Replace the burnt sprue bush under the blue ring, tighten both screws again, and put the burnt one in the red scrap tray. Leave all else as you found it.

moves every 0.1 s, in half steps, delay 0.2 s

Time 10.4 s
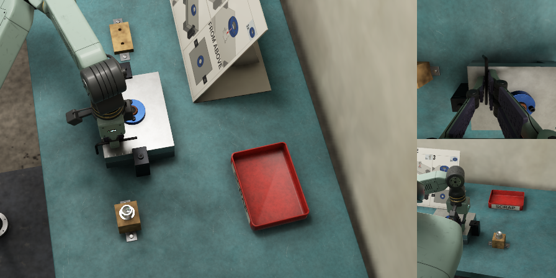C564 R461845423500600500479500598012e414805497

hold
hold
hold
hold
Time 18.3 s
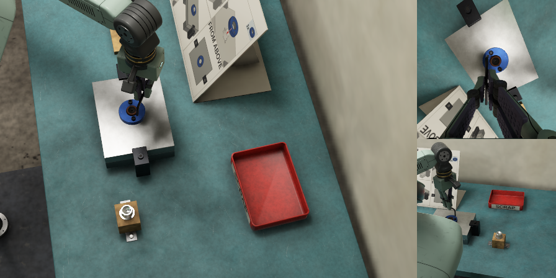C564 R477831446500600500405500530005e405793495

R488502497498504490500
R490504498497504492500
R496504500
R497504501
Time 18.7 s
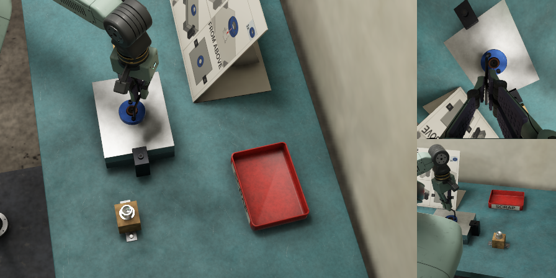C564 R475832445506600498406506533005e401795497

R500506500
R501506498
R498506499500496500500
R495506502500488500500
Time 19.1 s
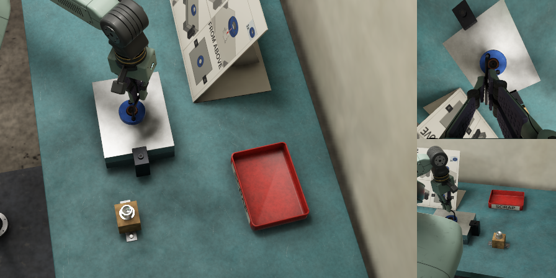C564 R475833445506600498406507533005e400796498

R492506503500478500500
R490504502500470500500
R487500501501464498500e483490499
R487500501500462500500e493508506
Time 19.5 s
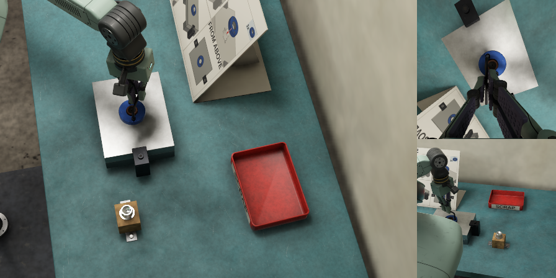C564 R473834446507600499402507518005e398794498

R494502499500482500500e506518507
R503502499500504500500
hold
hold
